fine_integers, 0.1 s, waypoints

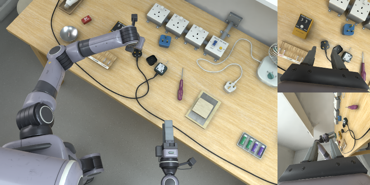R 485 175 208, 19 98 0, -3 1 -100, 40. L 445 575 121, 17 32 -93, 86 -50 -1, 50. Camera 292 -45 1248, 10 33 -94, 98 -21 4
48544,17510,20776,-15580,1806,-1243,4000,44508,57510,12131,-25290,-14483,-4650,5034

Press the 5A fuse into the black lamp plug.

48577,17598,20755,-15564,1717,-1204,4000,43414,56735,14034,-25296,-14502,-4557,5034
